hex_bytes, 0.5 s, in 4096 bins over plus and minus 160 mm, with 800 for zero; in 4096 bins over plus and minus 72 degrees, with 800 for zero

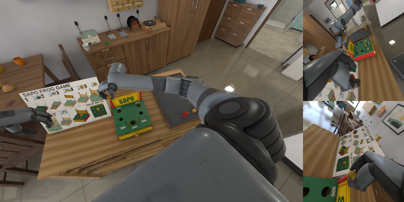R -272 543 421, 0 100 0, -100 0 9, 21, tips 16 25 123, 25 64 124, 6 62 124, -13 41 62. L -468 439 175, 1 100 -1, -73 0 -68, 35, tips 17 -21 123, 26 -72 125, 6 -73 124, -15 -73 121. Base. Head -33 54. Camera 1596, 0 81 58, 100 0 0

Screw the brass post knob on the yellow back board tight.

7E381080E7EF802E4EEE68058168088008008008008008007FF80D7D6800800800800800800A318008008008008008008008008008008008008008007FF800800
